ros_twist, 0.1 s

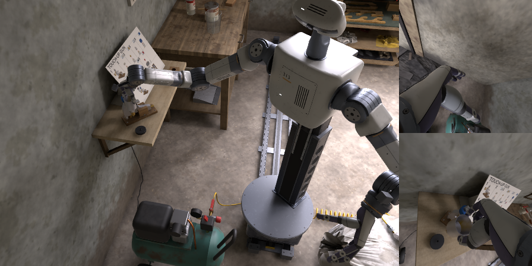R 526 -636 207, 0 0 -100, 0 -100 0, 30, tips 10 15 124, 16 75 125, 6 45 63, -10 43 56, -22 42 51. L 492 411 352, 61 -64 -47, -45 -76 46, 96, tips 15 12 123, 21 -106 124, 4 -106 125, -13 -107 122, -28 -104 102. Base. Camera 984 483 1215, -42 -53 -74, -76 65 -3

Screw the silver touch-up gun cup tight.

right_twist: {linear: {x: -0.005, y: 0.000, z: 0.004}, angular: {x: 0.00, y: 0.03, z: -0.01}}
right_gripper: {position: 0.015}
right_thumb: {thumb_x: 0.021, thumb_y: 0.000, thumb_z: -0.001}
right_index: {index_x: 0.000, index_y: 0.000, index_z: 0.000}
right_middle: {middle_x: 0.000, middle_y: 0.000, middle_z: 0.000}
right_ring: {ring_x: 0.000, ring_y: 0.000, ring_z: 0.000}
right_little: {little_x: 0.000, little_y: 0.000, little_z: 0.000}
left_twist: {linear: {x: 0.000, y: 0.000, z: 0.000}, angular: {x: 0.00, y: 0.00, z: 0.00}}
left_gripper: {position: 0.096}
left_thumb: {thumb_x: 0.000, thumb_y: 0.000, thumb_z: 0.000}
left_index: {index_x: 0.000, index_y: 0.000, index_z: 0.000}
left_middle: {middle_x: 0.000, middle_y: 0.000, middle_z: 0.000}
left_ring: {ring_x: 0.000, ring_y: 0.000, ring_z: 0.000}
left_little: {little_x: 0.000, little_y: 0.000, little_z: 0.000}
cmd_vel: {linear: {x: -0.001, y: -0.001}, angular: {z: -0.01}}
